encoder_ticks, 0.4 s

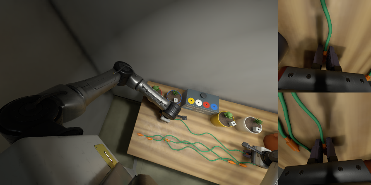R joints 39 36 -23 50 42 -84 63, 575 -503 12, 0 0 -100, 94 33 0, 13. L joints 55 17 -94 97 54 -82 -166, 396 -3 12, 0 0 -100, -94 -33 0, 13. Torso joints 388. Head 45 69. Camera 200 39 731, 26 26 -93, 71 -71 0
2491,2453,1781,2618,2526,1090,2770,13,2670,2238,982,3152,2666,1121,154,13,388,2560,2831

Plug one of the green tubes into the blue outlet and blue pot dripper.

2504,2491,1809,2696,2596,983,2861,0,2689,2273,1015,3235,2673,1117,195,0,387,2560,2831
